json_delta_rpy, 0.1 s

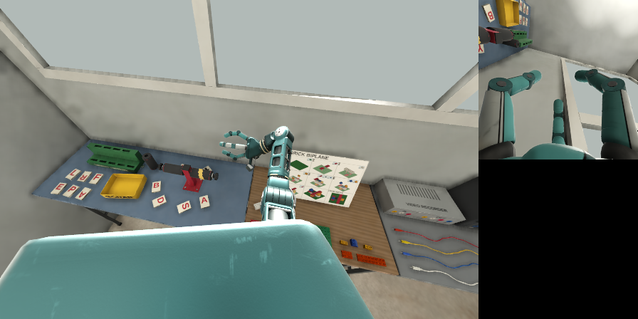R 6 556 430, -97 26 0, 7 25 97, 64, tips 0 -40 153, 35 20 152, -35 20 153. Base. Head 86 52. Camera 31 75 933, 5 61 -79, 100 -7 0

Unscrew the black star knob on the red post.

{"arm": {"position": {"x": 0.2, "y": 0.5, "z": -1.8}, "grip": 0.44}}
